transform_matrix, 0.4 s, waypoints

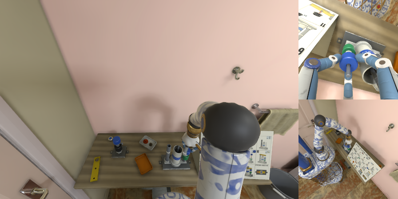R 420 -89 142, 1 -1 -100, 17 98 -1, 32, tips 0 -24 146, 22 13 146, -20 12 146. Base. Camera 29 150 775, 83 -1 -55, -2 -100 0
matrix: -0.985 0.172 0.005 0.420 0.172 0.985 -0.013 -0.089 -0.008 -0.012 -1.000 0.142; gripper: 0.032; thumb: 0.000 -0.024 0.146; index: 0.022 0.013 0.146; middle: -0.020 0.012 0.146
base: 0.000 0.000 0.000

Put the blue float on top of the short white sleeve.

matrix: -0.985 0.173 0.000 0.420 0.173 0.985 -0.006 -0.089 -0.001 -0.005 -1.000 0.137; gripper: 0.034; thumb: 0.000 -0.025 0.146; index: 0.023 0.013 0.146; middle: -0.021 0.012 0.146
